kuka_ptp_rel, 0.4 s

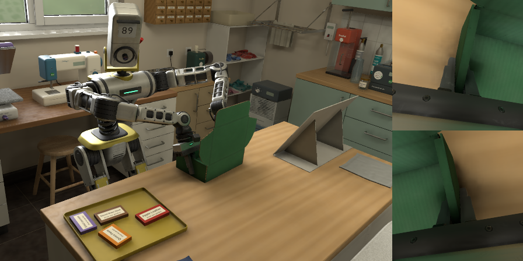R joints 100 12 -107 87 -105 69 77, 536 -1 26, 43 1 -90, 4 -100 0, 9. L joints 112 49 -122 106 -105 59 65, 527 238 28, 45 3 -89, 5 -100 -1, 9. Torso joints 379. Base. Camera 1402 -932 756, -63 67 -40, 70 71 8

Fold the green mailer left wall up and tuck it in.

R: PTP_REL {A1 0.45, A2 0.43, A3 0.42, A4 0.65, A5 0.29, A6 0.41, A7 -0.21}
R: GRIP(34.3)
L: PTP_REL {A1 0.51, A2 0.35, A3 0.48, A4 0.42, A5 0.48, A6 0.75, A7 -0.34}
L: GRIP(34.4)
SET_torso({t1 1.5})
